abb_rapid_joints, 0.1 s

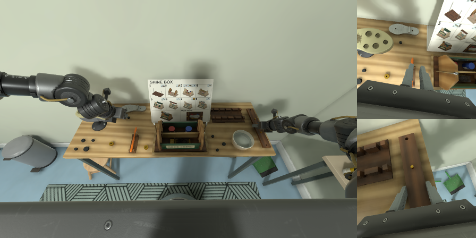R joints 65 51 -120 57 -9 1 -72, 610 -559 827, 53 0 -85, 0 -100 0, 48. L joints 102 46 -124 121 -48 -31 -33, 536 282 1045, 49 -8 -87, -17 -99 0, 16. Torso joints 873. Base. Camera 125 -1 1565, 60 -1 -80, -1 -100 0
T_ROB_R: MoveAbsJ [65.2,51.0,-119.7,57.2,-8.9,0.6,-71.7], vmax, fine, tool0;
T_ROB_R: g_MoveTo 47.6;
T_ROB_L: MoveAbsJ [102.2,45.6,-124.3,121.5,-48.3,-31.5,-32.6], vmax, fine, tool0;
T_ROB_L: g_MoveTo 16.1;
Set_torso [872.6];
Set_base [0.0,0.0,0.0];

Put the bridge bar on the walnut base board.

T_ROB_R: MoveAbsJ [70.8,55.0,-120.1,65.6,-12.7,-2.0,-73.5], vmax, fine, tool0;
T_ROB_R: g_MoveTo 37.6;
T_ROB_L: MoveAbsJ [102.2,45.7,-124.3,121.6,-48.3,-31.5,-32.6], vmax, fine, tool0;
Set_base [0.1,0.0,0.0];
